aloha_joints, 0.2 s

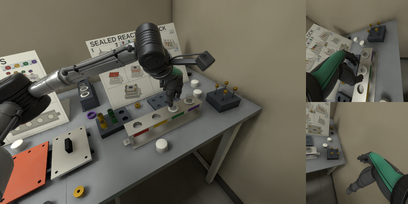R joints 116 48 -61 103 -102 101 -134, 530 -169 306, 0 1 -100, 100 9 0, 96, tips 15 -12 123, 21 106 124, 4 106 125, -13 107 122, -28 104 102. L joints 95 53 -70 122 61 -89 63, 516 135 114, -3 0 -100, -100 3 3, 38, tips 15 -21 124, 23 -73 126, 6 -74 125, -10 -40 66, -22 -39 59. Torso joints 160. Base. Head 24 27. Camera 188 37 389, 68 36 -64, 40 -91 -10
[1.665, 0.924, -1.216, 2.133, 1.063, -1.555, 1.100, 0.39, 0.015, -0.021, 0.124, 0.023, -0.073, 0.126, 0.006, -0.074, 0.125, -0.010, -0.040, 0.066, -0.022, -0.039, 0.059, 2.021, 0.833, -1.059, 1.803, -1.781, 1.762, -2.332, 1.00, 0.015, -0.012, 0.123, 0.021, 0.106, 0.124, 0.004, 0.106, 0.125, -0.013, 0.107, 0.122, -0.028, 0.104, 0.102, 0.160, 0.000, 0.000, 0.000, 0.420, 0.479]

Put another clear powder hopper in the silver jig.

[1.682, 1.022, -1.160, 2.207, 1.133, -1.589, 1.091, 0.40, 0.015, -0.020, 0.124, 0.023, -0.073, 0.126, 0.006, -0.074, 0.125, -0.010, -0.040, 0.066, -0.021, -0.039, 0.059, 2.021, 0.832, -1.059, 1.804, -1.781, 1.763, -2.331, 1.00, 0.015, -0.012, 0.123, 0.021, 0.106, 0.124, 0.004, 0.106, 0.125, -0.013, 0.107, 0.122, -0.028, 0.104, 0.102, 0.160, 0.000, 0.000, 0.000, 0.421, 0.479]
